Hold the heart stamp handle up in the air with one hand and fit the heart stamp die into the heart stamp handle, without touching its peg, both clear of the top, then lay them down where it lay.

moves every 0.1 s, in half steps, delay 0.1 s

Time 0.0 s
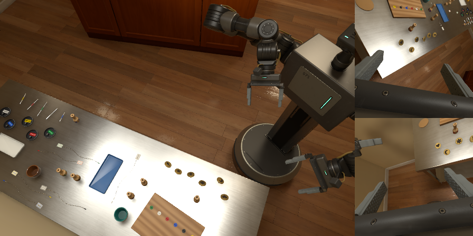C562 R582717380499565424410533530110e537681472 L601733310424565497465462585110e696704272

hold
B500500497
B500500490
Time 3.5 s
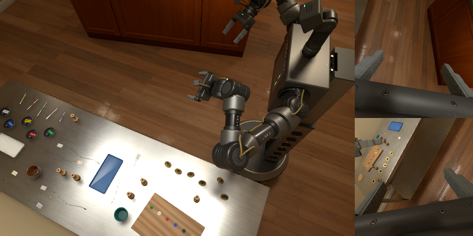C562 R553717480438564455469533589110e600681570 L508733422452565559546462580110e538704323

B567500500
B572500501
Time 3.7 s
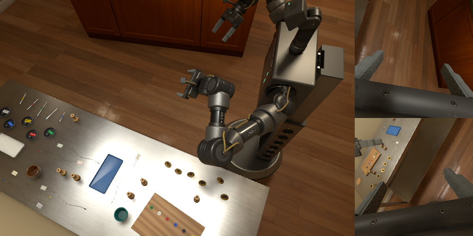C562 R539717484439565455469533589110e588681574 L495733426452565559546462580110e526704326

B574500501
B575500500
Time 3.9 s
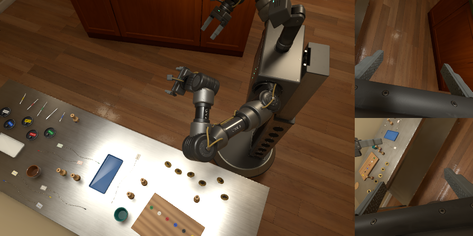C562 R521717489439564455469533589110e566681581 L477733431452565559546462580110e504704333

B574500500
B575500501
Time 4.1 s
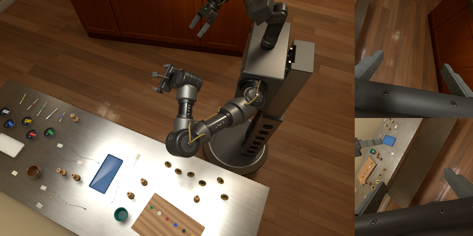C562 R510717493439565455469533589110e559681583 L465733435452565559546462580110e497704335

B572500501
B571500500
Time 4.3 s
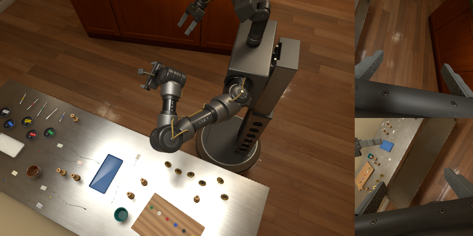C562 R491717498439565454469533589110e536681590 L447733440452565559546462580110e475704342

B568500500
B563500500
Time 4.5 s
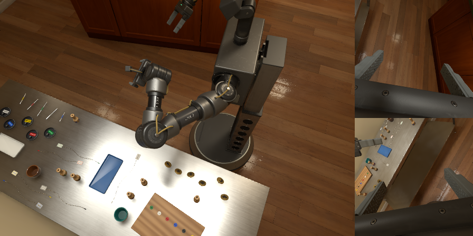C562 R481717502439565454469533589110e529681592 L437733443452565559546462580110e467704344

B560500501
B554500501
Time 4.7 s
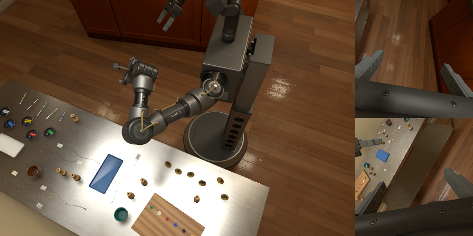C562 R468717505439565454469533589110e516681596 L424733447452565559546462580110e454704348

B548500501
B541500500
